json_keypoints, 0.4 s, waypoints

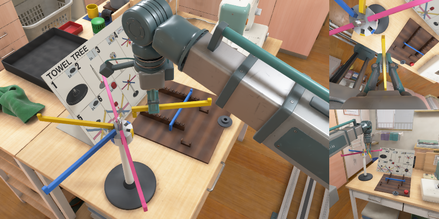R 615 -59 308, -1 -2 -100, 58 -81 1, 7. Camera 360 331 808, 33 -58 -74, -87 -50 0
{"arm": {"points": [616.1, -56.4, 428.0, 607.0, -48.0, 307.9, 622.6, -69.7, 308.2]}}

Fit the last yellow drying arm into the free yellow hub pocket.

{"arm": {"points": [595.9, 1.2, 452.3, 590.8, 8.1, 332.2, 597.8, -10.6, 332.5]}}
